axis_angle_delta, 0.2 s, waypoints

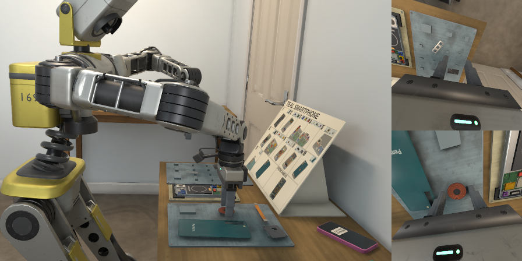R 450 -117 20, 0 0 -100, -7 100 0, 54. L 347 252 127, 0 0 -100, -6 100 0, 40. Base. Camera 308 -992 423, 5 97 -22, 100 -4 5

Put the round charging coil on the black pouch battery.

right position: 0.0 0.0 -0.1; rotation: -0.25 -0.65 -0.72 0.2
left position: 0.0 0.0 0.0
base: 0.0 0.0 0.0
